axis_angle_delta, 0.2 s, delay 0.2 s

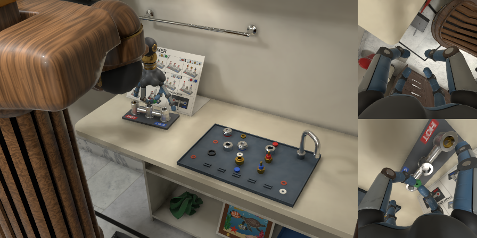R 746 50 108, -1 0 -100, 97 -26 0, 15, tips 0 -17 162, 122 0 174, 0 17 162, -121 1 174. L 436 300 276, 0 0 -100, -26 -96 0, 60, tips 0 40 179, 39 0 179, 0 -40 179, -40 0 179. Base. Camera -692 -786 1067, 75 37 -54, 40 -91 -6

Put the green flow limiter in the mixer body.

right position: 1.1 3.5 -0.5; rotation: 0.22 -0.51 0.83 0.8; gripper: 0.0; thumb: 0.0 0.2 -0.1; index: 0.0 0.0 0.0; middle: 0.0 -0.5 -0.4; ring: 0.0 0.0 0.0
left position: 0.0 0.0 0.0; gripper: 6.0; index: 0.0 0.0 0.0; middle: 0.0 0.0 0.0; ring: 0.0 0.0 0.0
base: 0.0 0.0 0.0
